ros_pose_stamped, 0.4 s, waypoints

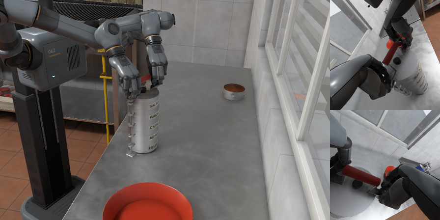R 576 -112 266, -1 0 -100, 95 -32 -1, 20, tips 16 29 123, 25 65 124, 6 65 124, -13 41 58. L 578 36 267, 0 0 -100, -81 59 0, 18, tips 17 -30 123, 25 -65 123, 6 -65 124, -13 -41 58. Base. Camera 1217 -935 764, -45 75 -47, 85 53 3
right_pose: {position: {x: 0.5758, y: -0.1117, z: 0.2664}, orientation: {x: -0.812, y: -0.584, z: 0.002, w: 0.003}}
right_gripper: {position: 0.0195}
right_thumb: {thumb_x: 0.0158, thumb_y: 0.0289, thumb_z: 0.1232}
right_index: {index_x: 0.0252, index_y: 0.0651, index_z: 0.1240}
right_middle: {middle_x: 0.0056, middle_y: 0.0647, middle_z: 0.1242}
right_ring: {ring_x: -0.0133, ring_y: 0.0407, ring_z: 0.0584}
left_pose: {position: {x: 0.5782, y: 0.0361, z: 0.2667}, orientation: {x: -0.454, y: 0.891, z: 0.000, w: 0.001}}
left_gripper: {position: 0.0183}
left_thumb: {thumb_x: 0.0166, thumb_y: -0.0302, thumb_z: 0.1225}
left_index: {index_x: 0.0251, index_y: -0.0646, index_z: 0.1234}
left_middle: {middle_x: 0.0056, middle_y: -0.0653, middle_z: 0.1237}
left_ring: {ring_x: -0.0134, ring_y: -0.0414, ring_z: 0.0578}
base: {forward: 0.0000, left: 0.0000, turn_left: 0.000}

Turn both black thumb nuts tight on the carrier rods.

right_pose: {position: {x: 0.5769, y: -0.1117, z: 0.2673}, orientation: {x: -0.889, y: -0.459, z: 0.000, w: 0.002}}
right_gripper: {position: 0.0044}
right_thumb: {thumb_x: 0.0182, thumb_y: 0.0427, thumb_z: 0.1193}
right_index: {index_x: 0.0252, index_y: 0.0602, index_z: 0.1229}
right_middle: {middle_x: 0.0056, middle_y: 0.0578, middle_z: 0.1223}
right_ring: {ring_x: -0.0134, ring_y: 0.0422, ring_z: 0.0567}
left_pose: {position: {x: 0.5794, y: 0.0352, z: 0.2675}, orientation: {x: -0.426, y: 0.905, z: 0.000, w: 0.001}}
left_gripper: {position: 0.0042}
left_thumb: {thumb_x: 0.0187, thumb_y: -0.0431, thumb_z: 0.1185}
left_index: {index_x: 0.0251, index_y: -0.0597, index_z: 0.1225}
left_middle: {middle_x: 0.0056, middle_y: -0.0573, middle_z: 0.1208}
left_ring: {ring_x: -0.0134, ring_y: -0.0427, ring_z: 0.0564}
